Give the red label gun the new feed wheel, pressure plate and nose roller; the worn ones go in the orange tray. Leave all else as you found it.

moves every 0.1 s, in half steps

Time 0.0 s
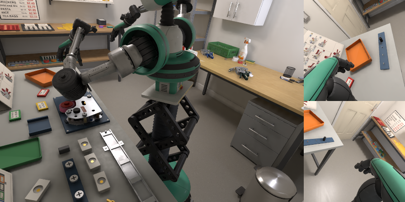C531 R454578569500600500410500544096t515488623i521606624m504606625r487607622l472604602e553509589 L404592494500600500589500454096t515512623i521394624m504394625r487393622l472396602e434580406

hold
Lm500502500
Li498500500m500519499r500511501l500502501
Li496500500m500544485r500542494l502524507
Li495500500m501554462r502563467l506554496
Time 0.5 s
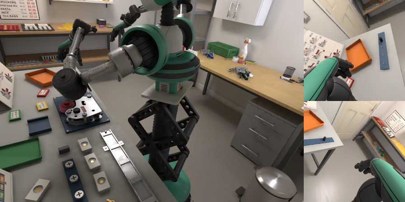C531 R454578569500600500410500544096t515488623i521606624m504606625r487607622l472604602e553509589 L404592494500600500589500454090t515512623i519394624m504418622r487412622l472404606e434580406

Lm502539457r503549448l507560468
Li498500500m502516471r502521458l504536455
Lm501503489l501509466
Lm500501494l500500487
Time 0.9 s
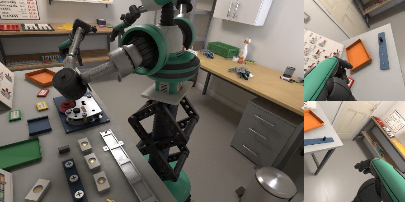C531 R454578569500600500410500544096t515488623i521606624m504606625r487607622l472604602e553509589 L404592494500600500589500454072t515512623i515395624m506456579r490461570l478462564e434580406

Lm500500495r500499495l501500495
Rm500498500 Lr500500498l501500498
Ri498500500m500481499r500489501l500498501 Lr500500498
Ri496500500m500456485r500458494l502476507 Lr500499499l500499499
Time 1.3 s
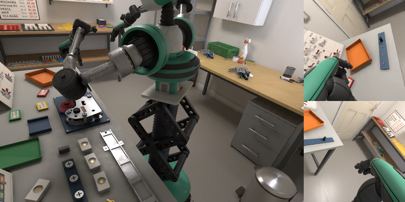C531 R454578569500600500410500544096t515488623i520606624m504592625r487598623l472602604e553509589 L404592494500600500589500454072t515512623i515394624m506456574r490461567l479462561e434580406

Ri495500500m502446462r502437467l506446496 Lr500499499
Rm502461457r503451448l507440468
Ri498500500m502484471l505464455
Rl501491466
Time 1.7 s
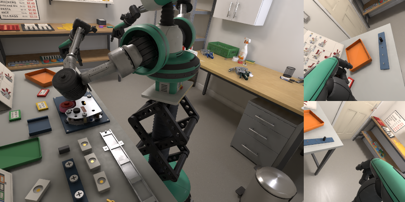C531 R454578569500600500410500544071t515488623i516605624m506544580r490539572l479538569e553509589 L404592494500600500589500454072t515512623i515394624m506456574r490460566l479461560e434580406

Rm500499494l500501485
Rm500500495r500501495
R500492500l500500497e501490496 L500492500e503504505
R502476500e503472492 L502476500e510502514
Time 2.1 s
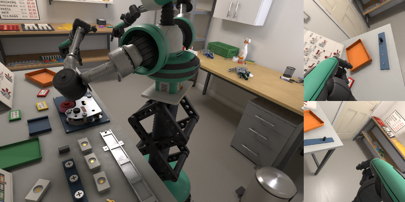C531 R454577569500600500410500544072t515488623i515606624m506544574r490540566l478539560e553508589 L404591494500600500589500454072t515512623i515394624m506456574r490460566l479461560e434581407

R502462500e504452488 L502462498e517496521
R502458498e502444488 L502458500e519490521
R500470498e497454491 L502470500e519496519
Re497476495 L500488500e515510519
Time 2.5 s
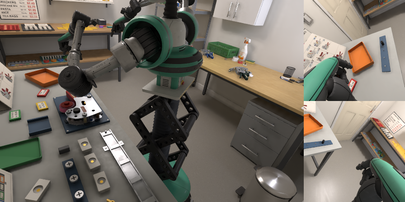C531 R455570569500600500410500544072t515488623i515606624m506544574r490540566l478539559e554498586 L404584494500600500589500454072t515512623i515394624m506456574r490460566l479461560e437579411

R498500502 L498502500e508514511
hold
hold
hold
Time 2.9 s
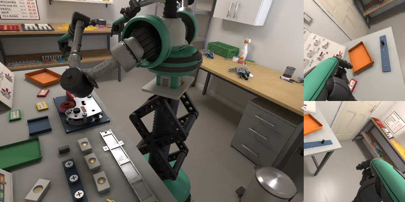C531 R454570569500600500410501544072t515488623i515606624m506544574r490540566l478539559e553498586 L403584494500600500589500454072t515512623i515394624m506456574r490460566l479461560e438581412

hold
R502498502
R504500511500502500500
R508504524498506502500
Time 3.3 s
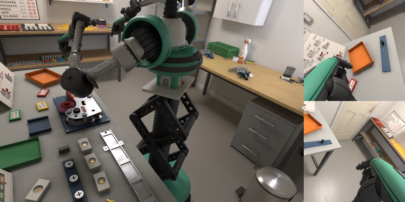C531 R455570570500600500411500545072t515488623i515606624m506544574r490540566l478539559e554498587 L404584494500600500589500454072t515512623i515394624m506456574r490460566l479461560e438581412

R514508537498510502500
R519512549496512501500
R526518557496514501500e537542522
R531526562494518501500e543554525
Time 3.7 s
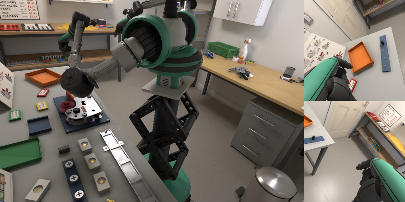C531 R458573578499600497414501552072t515488623i515606624m506544574r490540566l478539559e560504590 L404584494500600500589500454072t515512623i515394624m506456574r490460566l479461560e438581412

R535536560492518501500e545566525
R539546559488518498500e545576523
R539558551488518498500e545588523
R538568540486518498500e540596518
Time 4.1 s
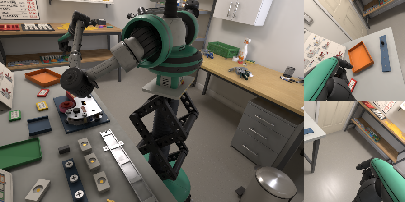C531 R466584590498599488423506563072t515488623i515606624m506544574r490540566l478539559e570520595 L404584494500600500589500454072t515512623i515394624m506456574r490460566l479461560e438581412

R532576525484516498500e534604513
R523578510484514498500e521614509
R508578489486510498500e506618503
R492572470488506498500e488620500
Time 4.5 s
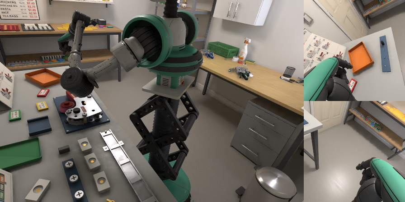C531 R470599590497597477428514568072t515488623i515606624m506544574r490540566l478539559e574543597 L404584494500600500589500454072t515512623i515394624m506456574r490460566l479461560e438581412

R476564448488502498500e468624495
R459554429490498500500e449620490
R443540410494492501500e431608487
R438530395498486502500e416596483
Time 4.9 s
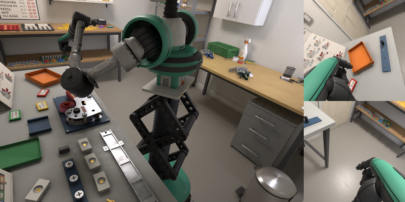C531 R460609575498596471426518565072t515488623i515606624m506544574r490540566l478539559e565567595 L404584494500600500589500454072t515512623i515394624m506456574r490460566l479461560e438581412

R433514386502482502500e404578479
R434502380503480505500e399562474
R438490381507478507500e397546472
R446482382509478507500e401534470
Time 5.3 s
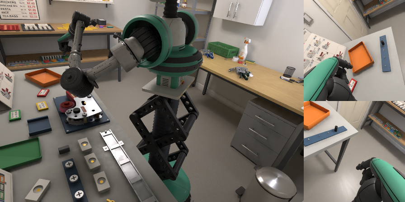C531 R447609551499597474417513554072t515488623i515606624m506544574r490540566l478539559e544580591 L404584494500600500589500454072t515512623i515394624m506456574r490460566l479461560e438581412

R455476390511478508500e406522469
R463472399513480508500e414510470
R471472412513482508500e423504472
R477474426513484508500e437498476
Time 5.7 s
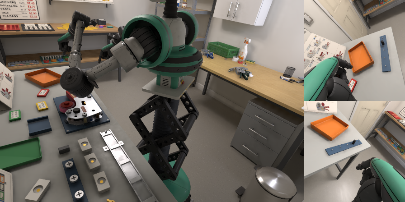C531 R439603532496598483410504543072t515488623i515606624m506544574r490540566l478539559e526583585 L404584494500600500589500454072t515512623i515394624m506456574r490460566l479461560e438581412

R485480441509488507500e451496478
R491482456507490505500e464496484
R494488473506494503500e477498490
R498494488
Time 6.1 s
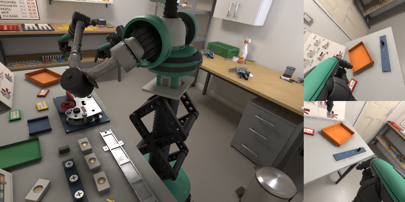C531 R437600524494599488407499538072t515488623i515606624m506544574r490540566l478539559e518582581 L404584494500600500589500454072t515512623i515394624m506456574r490460566l479461560e438581412

hold
hold
R500516498t500503501i500497501 L503508507500522500500t500497501i500503501
R500530498498500502500t500509502i500492502 L506518511500544500500t500491502i500508502
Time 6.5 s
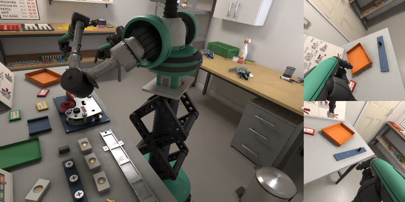C531 R437602524494599488407499538069t515489624i515604624m506544574r490540566l478539559e518583581 L404585495500600500584500446069t515511624i515396624m506456574r490460566l479461560e439581412

R502538498t500511501i500489501 L508524513500556500500t500489501i500511501
R502532500t500512500i500487500 L510524514500558500500t500488500i500513500
R502522502t500510500i500489500 L510522514500558500500t500490500i500511500
Rt500511500i500488500 L510522514502556500500t500489500i500512500
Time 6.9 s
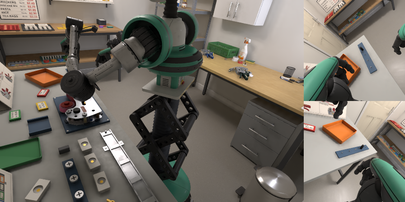C531 R437607524493599487407499538048t515503625i515589625m506544574r490540566l478539559e521585581 L406590497500600499560499420048t515497625i515411625m506456574r490460566l479461560e441582407

Rt500513500i500487500 L510522516502556498500t500487500i500513500
Rt500511500i500488500 L510524516500556498500t500489500i500511500
Rt500510500i500488500 L510524516500558500500t500491500i500505500
Rt500509500i500488500 L510524514502558500500t500498500i500503500
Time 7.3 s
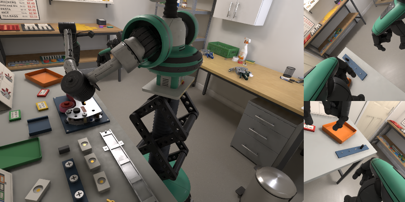C531 R437608524493599487407499538024t515518625i515571626m506543574r490540566l478539559e521585581 L408595501500600499519499402027t515482625i515425625m506456574r490460566l479461560e441582408

Rt500509500i500495500 L510522514502556500500t500498500
Rt500509500i500495500 L508522513500556500500t500498499i500505499r500500499l500500499
Rt500510498i501488497m500500499r500500499 L510522516500556500500t501489498i501512498m500500498r500500497l500500498
Rt500501500i500498500m500500501r499500500 L510522516500556500500t500499500i500499500m500500501r500500499l501500500
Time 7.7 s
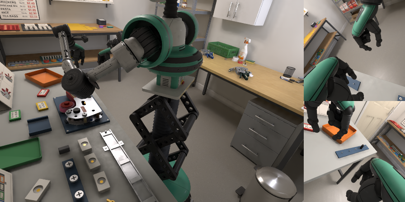C531 R437608524493599487407499538010t515529624i516563625m506543574r490540566l478539559e521585581 L410599503500600500485500401020t516479624i516431624m506456574r490460565l478461559e439583413

Rt500505499i500496499m500500501r500501500 L510524516500556500500m500500501r500500501l500500501
Rt501518495i502485495m500500498r500501498l501501498 L508522513500558500500l500500501
Rt500500501i499502500m500500499r500500501l501500500 L510522514500558500500
Rt500494501i499508502m500500501r500500501 L510522514500556500500
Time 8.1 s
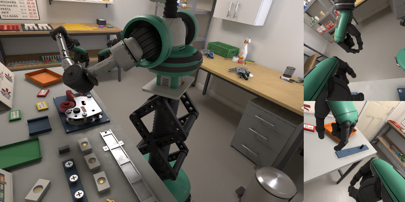C531 R437608524493599487407499538000t515536623i516557623m506543573r490540566l479539559e521585581 L412605506500600500443500418024t515480624i515426625m506456574r490460566l478461560e437582421

L510522516500556500500
L508520513500552500500
L507514509500534500500
hold
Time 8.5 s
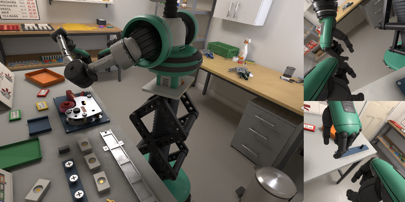C531 R437608524493599487407499538009t515530624i516564625m506544575r490541566l479539559e521585581 L414609509500600500421500438024t515480624i515426625m506456574r490460566l478461560e435580430

L500500500500502500500
hold
hold
L500498500
B501499505
